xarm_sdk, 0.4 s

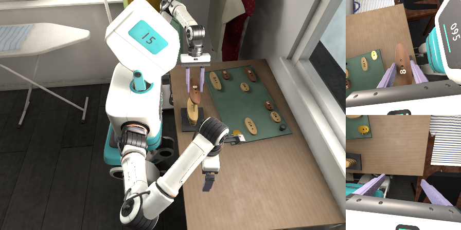R 321 -339 1092, 0 0 -100, 0 -100 0, 128. L 301 80 1060, 2 -41 -91, -100 -5 0, 50. Base. Camera 227 -668 1866, -3 59 -80, 100 2 -2
right.set_servo_cartesian([320.7, -339.3, 1091.9, -179.9, 0.0, 0.0])
right.set_gripper_position(850)
left.set_servo_cartesian([301.5, 80.0, 1059.5, 179.9, -24.1, -87.0])
left.set_gripper_position(333)
base.move(0.0, 0.0, 0.0)

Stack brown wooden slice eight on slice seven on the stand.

right.set_servo_cartesian([320.5, -339.3, 1092.1, -179.9, 0.0, 0.0])
left.set_servo_cartesian([301.3, 79.9, 1050.6, 179.9, -24.0, -87.0])
left.set_gripper_position(247)
